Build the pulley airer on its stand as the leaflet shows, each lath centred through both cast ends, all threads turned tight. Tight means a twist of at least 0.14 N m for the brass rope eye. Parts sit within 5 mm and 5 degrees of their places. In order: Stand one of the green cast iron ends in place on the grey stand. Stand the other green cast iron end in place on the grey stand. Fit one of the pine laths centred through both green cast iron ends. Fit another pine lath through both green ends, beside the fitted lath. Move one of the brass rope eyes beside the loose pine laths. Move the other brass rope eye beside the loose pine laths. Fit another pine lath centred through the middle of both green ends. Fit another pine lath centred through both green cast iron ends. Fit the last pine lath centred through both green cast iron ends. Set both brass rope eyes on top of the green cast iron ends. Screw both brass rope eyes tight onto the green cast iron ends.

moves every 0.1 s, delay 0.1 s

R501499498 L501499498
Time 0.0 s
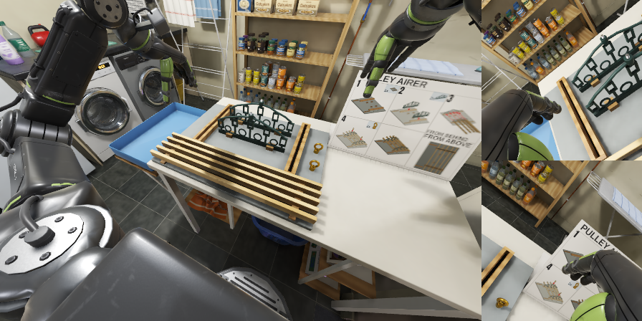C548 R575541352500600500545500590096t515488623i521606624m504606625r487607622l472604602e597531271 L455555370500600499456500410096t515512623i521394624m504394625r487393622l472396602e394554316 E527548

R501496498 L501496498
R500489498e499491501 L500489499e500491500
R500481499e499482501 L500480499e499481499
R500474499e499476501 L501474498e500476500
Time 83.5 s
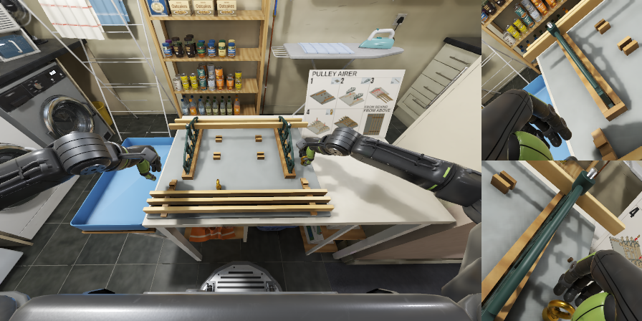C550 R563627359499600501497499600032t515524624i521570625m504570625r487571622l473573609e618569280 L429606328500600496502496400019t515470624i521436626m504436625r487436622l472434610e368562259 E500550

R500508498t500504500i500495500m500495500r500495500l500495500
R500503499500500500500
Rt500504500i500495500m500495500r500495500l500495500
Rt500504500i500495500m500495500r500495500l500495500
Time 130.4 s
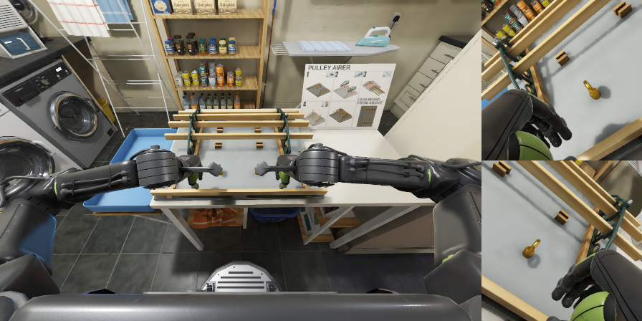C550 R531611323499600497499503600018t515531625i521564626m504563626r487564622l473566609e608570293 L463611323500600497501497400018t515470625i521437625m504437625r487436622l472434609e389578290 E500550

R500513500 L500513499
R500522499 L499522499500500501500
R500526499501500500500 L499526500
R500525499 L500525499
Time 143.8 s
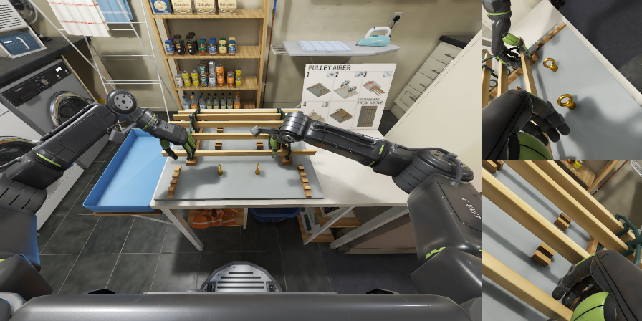C550 R530619364500600498497502600022t515528624i521565625m504565625r487565622l473564609e598571300 L446608346500600500400500498032t514476625i521430626m504429626r487429621l472427610e384573286 E500550

Rt500501500l499503500
R501497499
R501490499
R501482499
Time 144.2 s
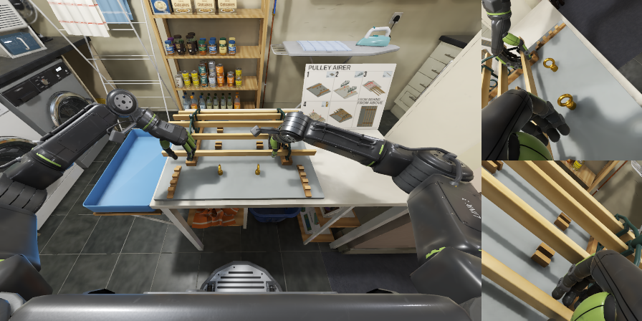C550 R530618364500600498497502600022t515529624i521565626m504565625r487566622l472568609e598571301 L446608346500600500400500498032t514476625i521430626m504429626r487429621l472427610e384573286 E500550

R500479499
R500480498500499500500t500495500i500505499m500505500r501505499l500505500
R499485495500495500500
R498492491501490500500i500505500r500504500
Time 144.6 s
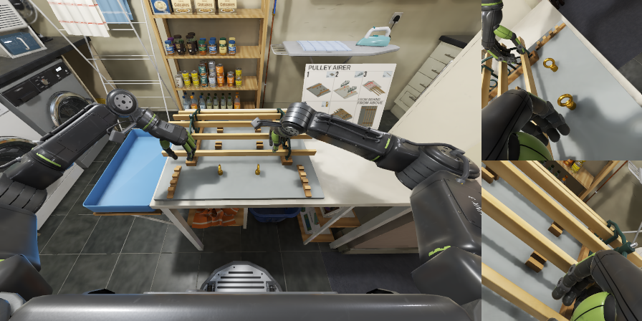C550 R530610363500600498496502600026t515527624i521567625m504568625r487568622l472570609e599567301 L446608346500600500400500498032t514476625i521430626m504429626r487429621l472427610e384573286 E500550

R496494486501483500500
R495492481501477500500e515494490
R494492479501473501500e515494489
R493493480501471501500e514496489
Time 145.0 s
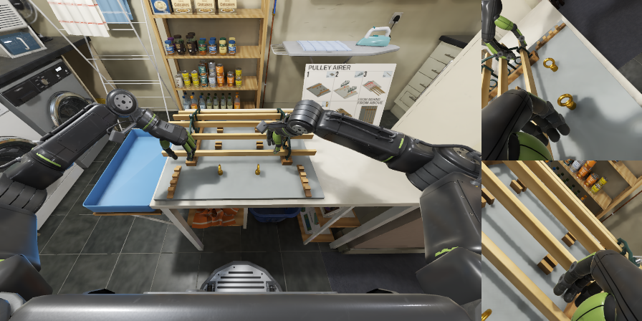C550 R528607357501600500469501595032t515524624i521571626m504570625r487571622l472572609e604565297 L446608346500600500400500498032t514476625i521430626m504429626r487429621l472427610e384573286 E500550

R491496484500470501500
R489499488500470500500 L502499499
R489501491500470500500 L509500499
R488502492500469500500 L518500499e506500507
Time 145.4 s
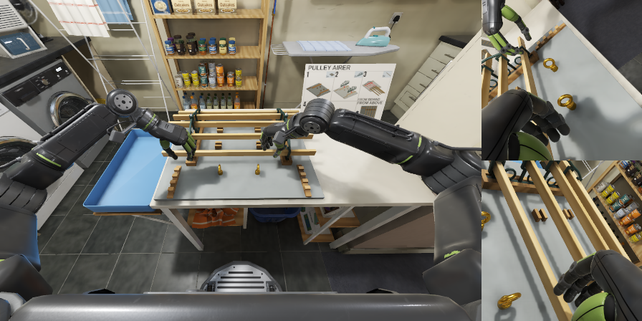C550 R524606351501600501431500572032t515524624i521571626m504570625r487571622l472572609e606565295 L447608346500600500400500498032t514476625i521430626m504429626r487429621l472427610e385573287 E500550

R488502493500470500500 L533501499500499500500e512501513
R489502492500470500500 L546502500500498500500e519503519
R490503492500470500500 L552504500500498501500
R490505493499472500500 L552506499
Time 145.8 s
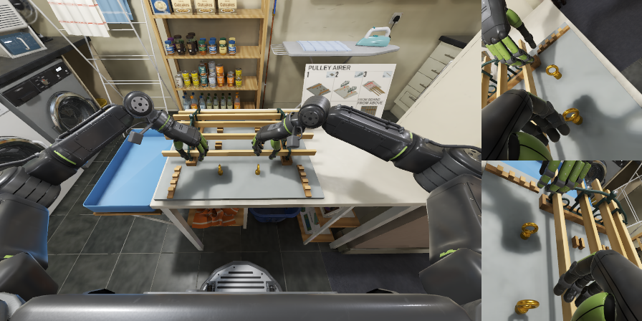C550 R519608348501600501406501535032t515524624i521571626m504570625r487571622l472572609e602567298 L462609346500600499400500496032t514476625i521430626m504429626r487429621l472427610e392574294 E500550

R491509494499477500500 L541510499501499500500
R494513495500484500500 L527513499
R496514497501491500500 L513513498500499499500
R498511498 L505510498
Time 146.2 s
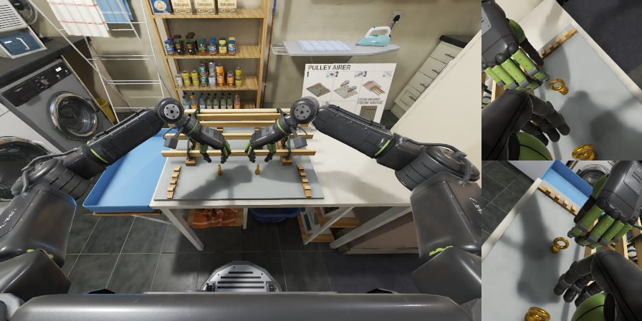C550 R515612346501600501400501506032t515524624i521571626m504570625r487571622l472572609e597570301 L478614346499600500400499495032t514476625i521430626m504429626r487429621l472427610e399578298 E500550

R500506499
hold
hold
R500499499
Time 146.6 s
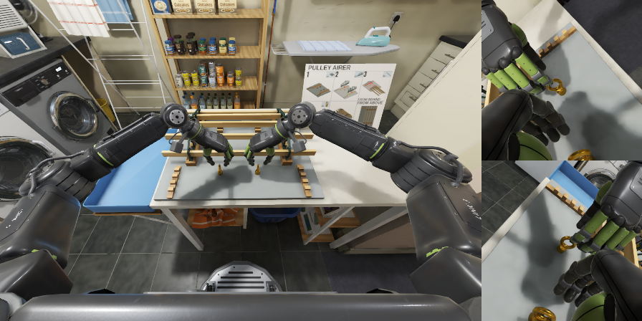C550 R515615346501600501400501505032t515524624i521571626m504570625r487571622l472572609e597571301 L478616346500600499400500495032t514476625i521430626m504429626r487429621l472427610e399578298 E500550

hold
hold
L499500499
R499499498
L499499499
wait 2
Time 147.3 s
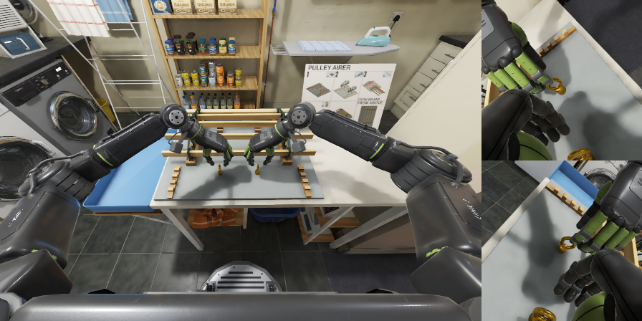C550 R515615346501600501400501505032t515524624i521571626m504570625r487571622l472572609e597571301 L478616346500600499400500495032t514476625i521430626m504429626r487429621l472427610e399578298 E500550

hold
R500505499 L500505499
R500512499 L500512499500501500500
R500520499499499501500 L500520499500502501500
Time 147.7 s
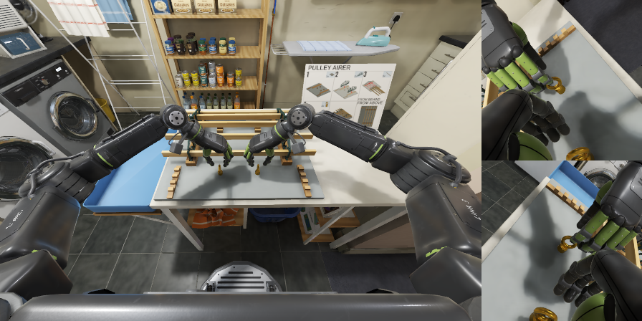C550 R515618346501600501400501505032t515524624i521571626m504570625r487571622l472572609e597573300 L478619346500600499400500495032t514476625i521430626m504429626r487429621l472427610e399580298 E500550

R500525500 L500524500501502501500
R500524500500500501500e498509498 L500523500501502500500
R500519499 L500519499
R501513499 L500513499
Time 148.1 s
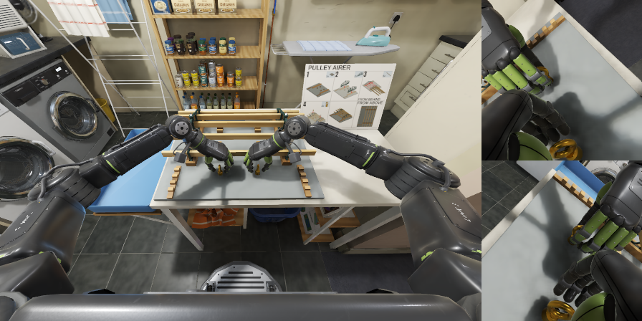C550 R515628346500600500400500504032t515524624i521571626m504570625r487571622l472572609e596577299 L478629346499600500400499498032t514476625i521430626m504429626r487429621l472427610e400584296 E500550

R500509498t500504500i500494500m500496500r500494500l500495500 L500508498t501492500i500506500m500506500r500504500l500504500
L501503499
R500501499t500504500i500494500m500496500r500494500l500495500 Lt500492500i500506500m500506500r500505500l500505500
Rt500504500i500493499m500495500r500494500l500495500 Lt500494500i500506500m500506500r500504500l500505500
